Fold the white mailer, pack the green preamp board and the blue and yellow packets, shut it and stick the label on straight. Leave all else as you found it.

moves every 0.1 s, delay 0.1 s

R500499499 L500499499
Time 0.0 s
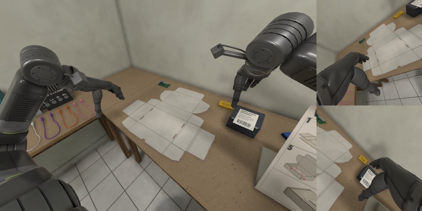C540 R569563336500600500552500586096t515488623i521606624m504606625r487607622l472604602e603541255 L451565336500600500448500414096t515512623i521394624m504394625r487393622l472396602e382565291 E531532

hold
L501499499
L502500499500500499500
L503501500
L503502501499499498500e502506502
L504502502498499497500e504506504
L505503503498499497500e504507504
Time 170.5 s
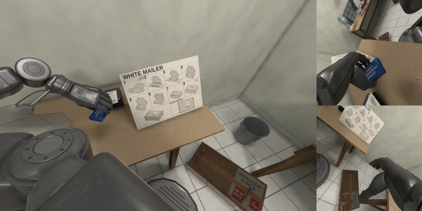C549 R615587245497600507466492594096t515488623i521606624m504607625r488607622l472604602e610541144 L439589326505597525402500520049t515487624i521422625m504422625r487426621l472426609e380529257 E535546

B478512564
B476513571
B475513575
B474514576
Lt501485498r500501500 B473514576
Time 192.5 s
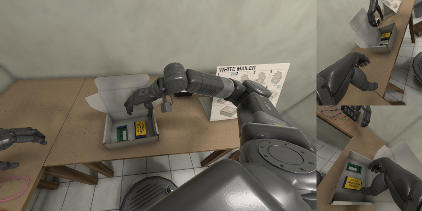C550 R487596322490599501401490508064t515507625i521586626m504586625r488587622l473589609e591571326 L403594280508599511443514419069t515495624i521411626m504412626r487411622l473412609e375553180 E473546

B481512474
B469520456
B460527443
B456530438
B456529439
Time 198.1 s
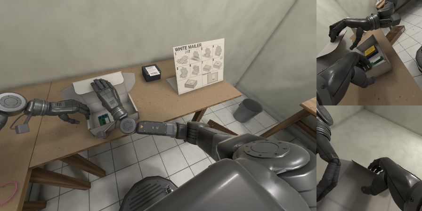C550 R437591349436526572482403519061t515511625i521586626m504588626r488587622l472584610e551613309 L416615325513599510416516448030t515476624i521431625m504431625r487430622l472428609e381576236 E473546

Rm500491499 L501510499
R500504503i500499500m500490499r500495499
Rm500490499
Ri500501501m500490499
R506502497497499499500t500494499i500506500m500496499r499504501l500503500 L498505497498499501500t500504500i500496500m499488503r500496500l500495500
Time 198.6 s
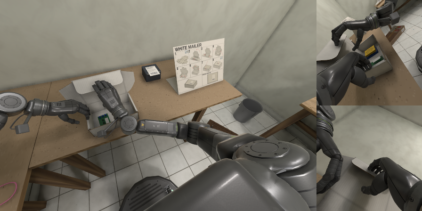C550 R437594349437533571478405524059t515510625i521583625m504586625r488583621l473585610e551613309 L416615325513599509416516448030t515476624i521431625m504431625r487430622l472428609e381576235 E473546

R523502481495495497500t500489500i500512500m500504500r500512501l500508498 L490489493500496499500t500509500i500490501m499481503r500490500l501491500
R542500472494492494500t500487500i500512500m500509500r500514501l500509497e551493503 L482473489503491497500t500514500i500485500m499477502r500487500l500486500
R557497485493492492500m500509500r500510500l500508497e566479510 L477467487508482494500t500517500i500483500m500479498r500485500l500484499
R563495508492495492500m500506500e570465514 L477473485511475492500t500518500i500483500r500483500l500485497
R564494526492497492500m500504500e570455514 L476479484513471490500t500513500i500488500m501495498r500486500l500490497
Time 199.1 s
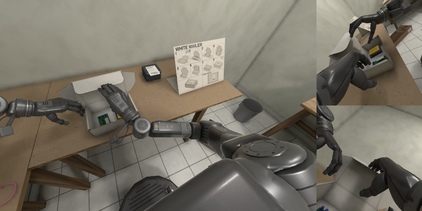C550 R450594341434542562469409528083t515497625i521596626m504594625r487596622l473594607e568610309 L410607321515598516424522439063t515490625i521415625m503407627r487416622l472413609e377573225 E473546

R561494534492498492500m500502500e565449510 L476481486514470490500m501500500
R560493537492498492500e561446504 L475482490515470491500t500503500
R555493536493499492500m500499500e552447499 L477482495514472491500m500501500
R542493536495499493500e535457499 L480484504513477493500
R528494535496500495500e520467501 L482485512511481495500
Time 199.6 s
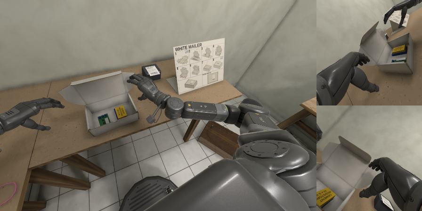C550 R480592356439558553456419538086t515496625i521596626m504598625r487598622l472597606e600585313 L397598317515587546467548419085t515503625i521404625m504403626r487402622l472403606e374569199 E473546

R518494538496500496500e509475505 L483487520510483497500e501507504
R504491547497500496500 L481484533511483498500e506526520
R490489557498500496500 L480484546512484499500e512543536
R479486563499500496500 L479484554511484499500e517546548
R474488561498500496500 L482487555508485499500
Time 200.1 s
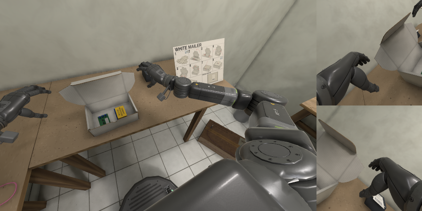C550 R487589378443566549450425543085t515496625i521596626m504597625r487598622l472597606e601573319 L387589331502576565494565424085t515503625i521404625m504403625r487402622l472403606e375577205 E473546

R467492543494500495500 L496492548500489498500
R462497523490500494500 L511497539494494496500
R464499503492500495500 L520499527494497497500
R471500492496501497500 L522500516497499499500
R483500490 L515499507
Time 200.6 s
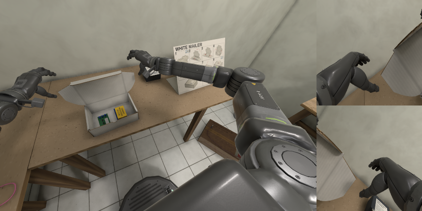C551 R471586396448575541444434550085t515496625i521596626m504597625r487598622l472597606e582560332 L387586352496576565509565425085t515503625i521404625m504403625r487402622l472403606e384587228 E473546

hold
hold
R500500499
hold
hold
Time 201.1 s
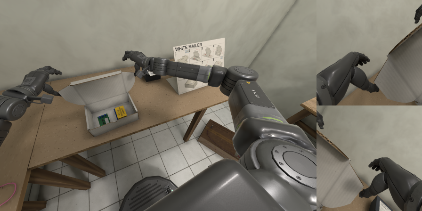C550 R467586394450576541443435551085t515496625i521596626m504597625r487598622l472597606e578561333 L391586355495576565509565424085t515503625i521404625m504403625r487402622l472403606e386589231 E473546

hold
R500499498 L501499498
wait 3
R500499499
Re499506499
Re498515498
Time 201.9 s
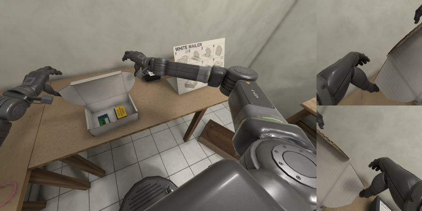C550 R467587394449576541443435551085t515496625i521596626m504597625r487598622l472597606e578561333 L391586354495576565509565424085t515503625i521404625m504403625r487402622l472403606e386589231 E473546

Re498522496
R500499499e496526495
Re495526494
Re494527493
Re492528493
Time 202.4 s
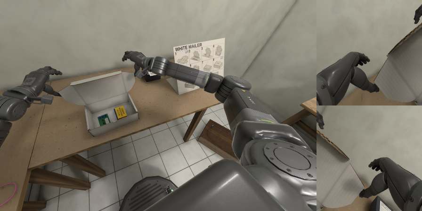C550 R467587394450576540443435551085t515496625i521596626m504597625r487598622l472597606e577571331 L391587355495576565509565424085t515503625i521404625m504403625r487402622l472403606e386589231 E473546

Re490529492
Re488530491
Re486530489
Re483530488
Re480531487
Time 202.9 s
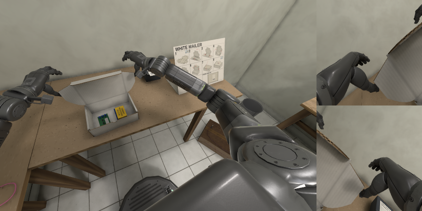C550 R467587394449576540443435551085t515496625i521596626m504597625r487598622l472597606e572586327 L391587355495576565509565424085t515503625i521404625m504403625r487402622l472403606e386589231 E473546

Re476530486
Re474529485
Re480519489
hold
hold
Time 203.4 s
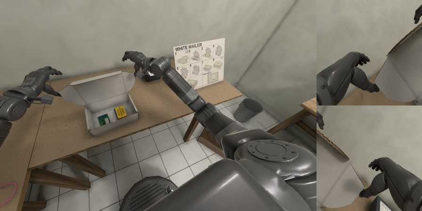C550 R467587394449576540443435551085t515496625i521596626m504597625r487598622l472597606e562599320 L391587355495576565509565424085t515503625i521404625m504403625r487402622l472403606e386589231 E473546

hold
R502497493505500502500 L505497495504500502500
R503495488509500505500 L509496491509500505500
R504495484512500506500 L511495488512500506500
R504495484511500506500 L512495488512501506500
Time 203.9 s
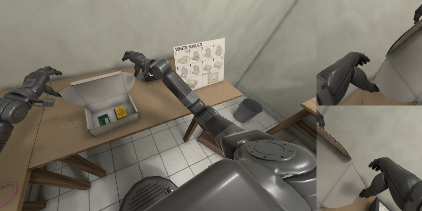C550 R467586392447572545445431547085t515496625i521596626m504597625r487598622l472597606e563602318 L392586353493572569507569428085t515503625i521404625m504403625r487402622l472403606e387592228 E473546

R504497482509500505500 L513497487509501505500
R505499480507500504500 L514499485506500503500
R505501479505500502500t501501500 L515500484504500502500
R504502479503500502500t503501500 L516502485503500501500t504499500
R502502479t505501500 L517502487503500501500
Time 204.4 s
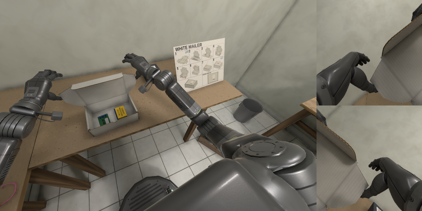C550 R469585384443561555451421536085t511496624i521596626m504597625r487598622l472597606e566610310 L398584347488561578501579438085t511504624i521404625m504403625r487402622l472403606e392601221 E473546

R499502478t507501500 L519503489t508498500
R494502478499500500500t509502501 L522502493499500498500t510498501
R488502478497500499500t511503501 L525502497497500497500t512497501
R483502480495500499500t511503501 L526502502496500497500t512497501
R481502483495499498500t509503501 L525502506496500498500t509497501
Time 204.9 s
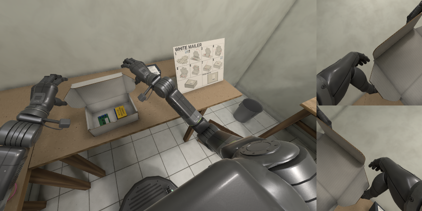C550 R468586374443560555450421535086t512496624i521596626m504597625r487598622l472597606e565615304 L406585342489561579500579439086t513504624i521404625m504403625r487402622l472403606e395606219 E473546

R480501484497498498500 L525500507497502499500
R482500485498498498500 L523500506497503500500t504498501
R488500488499498499500 L516500503t503498501
Rt503501501 Lt502499501
Rt502501501 Lt501499500
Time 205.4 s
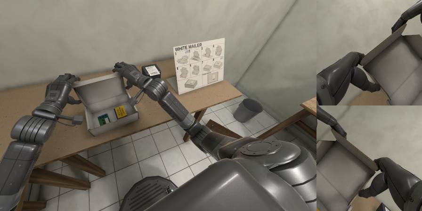C550 R460587367443565551447424538084t518497624i521596626m504597625r487598622l472597606e558617303 L417587344491565575499575434084t518502625i521404625m504403625r487402622l472403606e399608225 E473546

hold
Rt501501500 Lt501500500
R500502499497499497500t499504499i500495500m500494500r500495500l500495502 L502502500496501499500t499496500i500505500m500505500r500505500l500505502
R499508498493496491500t498509499i500490500m500489500r500489500l500490503 L503508500489504498500t498490500i500511500m500511500r500511500l501510503
R499513497490494488500t499511500i500489500m500488500r500488500l500490503 L503513499484506499500t499489500i500511500m500512500r500511500l501510503
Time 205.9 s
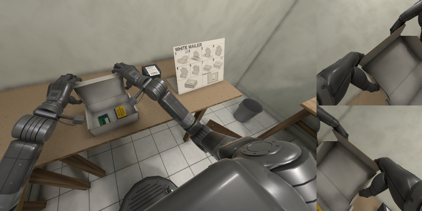C550 R460587366445568548444427539079t516500625i521593626m504593625r487595622l472594607e558616304 L418587344493568573499573432079t515500625i521407626m504406625r487405622l472406607e399607226 E473546

R500517496490493488500t500512500i500502500m500488500r500488500l500491501 L503517498484507500500t500489500i500499500m500512500r500511500l500508501
R500520495492493489500t501513500m500490500r500490500l500494500 L504520497486507500500t501500500i500501500m500499500r500505500l500503500
R500520494495494490500t502502500i500497500m500501500r500498500l500499500 L505520496489506501500t502498500i500503500m500498500
R501521494498496491500t502503500i500488500m500503500 L505521495492504503500t503494500i500510500m500498499
R501521494501497493500t502507500i500485500m500503500 L505520495495503505500t503488500m500502499
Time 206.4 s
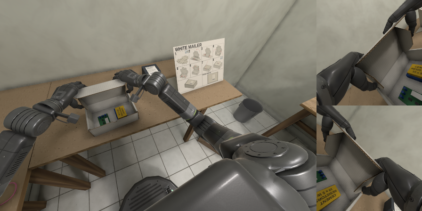C550 R460597363455583533427445540061t514510624i521590626m504581625r487581622l473584609e561609312 L420597343499583555490555417066t514494624i521413625m504414625r487417622l473415609e391598228 E473546

R503520494503497495500t502510500i500493500 L504520494497503505500t502488500m500502500
R504520494503496496500t502515499i500493499m500494499r500497500l500496500 L503520494498504505500t502485499i500507500m500507500r500505500l500506500
R504521496500492495500t503514498i500494499m500492499r500493500l500492500 L501521494497508503500i500509500m500508500r500507500l500508500
R506516499495487495500i500492499m500492499r500491500l500491500 L498516495493513499500t503490499i500510499m500508500r500508500l500508500
R508511500491484495500t502508499i500489499m500494500r500493500l500493500 L496511493490516496500t502492499i500513499m500507500r500507500l500506500
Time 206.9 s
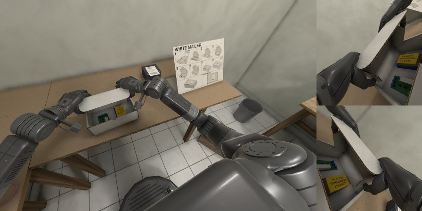C550 R462605361459586530419451531041t515521624i521578625m504576624r487577622l473579609e566609312 L421605339499586551478550416043t515480624i520421626m504422625r487422622l473422609e389597225 E473546

R510504499490483496500t500504500i500494500m500496500r500495500l500495500 L495504492490517494500i500509499m500505500r500506500l500506500
R511504496491482495500t500501500r500496500l500496500e507483513 L496503489491518495500t500496500i500507500m500504500r500506500l500505500
R512504494493481494500m500498500r500496500l500497500 L497504487492519497500t500499500i500505500m500501500
R512507493496481494500t500500501i500496500l500497500 L499508486493519500500m500502500r500503500l500503500
R513512493498480495500t500494501i501500500m500505501r500507500l500507500 L500513485494520502500t500505501i501499500m500497501r500494500l500494500
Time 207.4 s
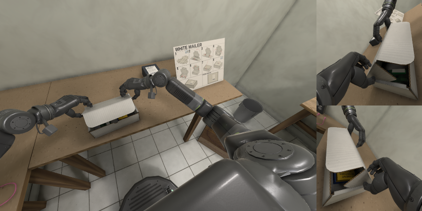C550 R467609358462592505408462511034t515524623i521576625m504571624r487569622l473571609e572600318 L420609333518592534456539419033t515476624i520427626m504429625r487431622l473429609e381585223 E473546

R511513493499484497500t500493501i500501500m500506501r500509500l500509500 L501512488496516502500t500507500i501496499m500494500r500491500l500491500
Ri500501500 L501506493499509501500t500506500
R502502498500498499500i500499500 L501501497500503500500m500497500
hold
Ri501497500
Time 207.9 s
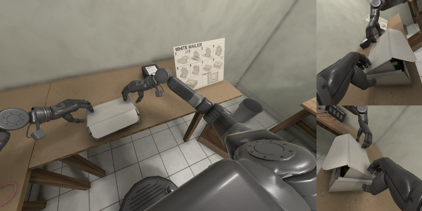C550 R471613356465594498406465495046t515517625i521580626m504576625r487578622l473580609e572598320 L420613329522594527441535427045t515483624i521421625m504423625r487423622l472421609e381585224 E473546

R501499499500500500500i501496500
hold
Ri500495500 Li500502501
R500499499i500495499
Ri500494499
L500500499i500502500
R500500499
R500501499501500499500
Ri500495500
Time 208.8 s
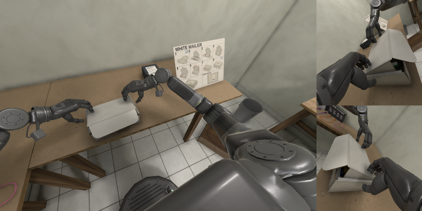C550 R471613356465594498406465495045t515517625i521577625m504576625r487578622l473580609e572598320 L420613329522594527441535427045t515483624i521422626m504423625r487423622l472421609e381585224 E473546

L500500500i500503499
hold
hold
R502498501 L500496497499499501500t500501500i500501500m500499500r500499500l500499500
R509486513i500496499 L498478484498493502500t500506500i499494500m500494500r500493500l501496500
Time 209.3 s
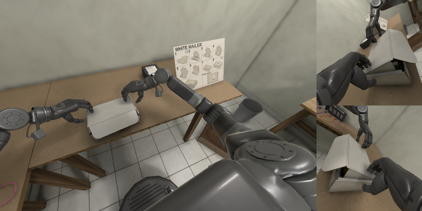C550 R471613356466594498406466495045t515517625i521577626m504576625r487578622l473580609e572598320 L420613329522594527441535427045t515483624i521424625m504423625r487423622l472421609e382585225 E473546

R514475527 L496457470496486503500t500512500i500487500m500488500r500488500l501491500
R505478544500499500500 L495444461495481503500t500513500i500485500m500487500r500487500l500489499
R489493553500498500500i500502501 L500444462494480502500l500493499
R477515544i500504501 L516451477490476502500t500505500e494479506
R474530526 L534460494486472502500l500497499e503486545
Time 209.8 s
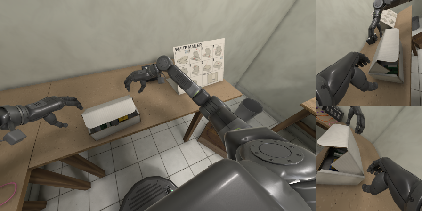C550 R472606372466594497406466494043t515517625i521573625m504576625r487578622l473580609e564591326 L418594316511596525459527413072t515496624i521409625m504409625r487409622l473409608e374573213 E473546

R479538504501500500500 L550470512485470501500
R486535489 L560479522484470501500
R496525481 L565485527483471501500
R502512481 L562490526484473501500
R503503488 L548505520487478500500e545483561
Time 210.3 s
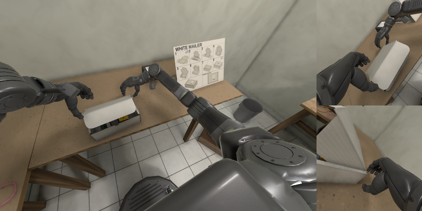C550 R463622374466594497406466493045t515517625i521577626m504576625r487578622l473580609e555595324 L441581320503600502506502400075t515499624i521408625m504408625r487408622l473406607e385565249 E473546

R501500494 L531519513490485500500e530493534
R499498498 L513519506494493500500
hold
hold
L500499498
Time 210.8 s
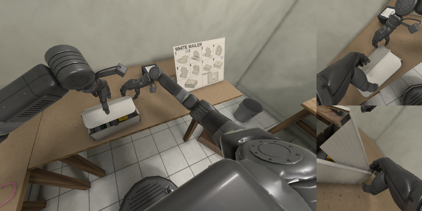C551 R464623371466594498406466493045t515517625i521577626m504576625r487578622l473580609e557597323 L455585326503599487528487405075t515499624i521408625m504408625r487408622l473406607e399561266 E473546

hold
L500507499499500499500
L500520499498499499500
L499529499499499500500
L499530498502500501500
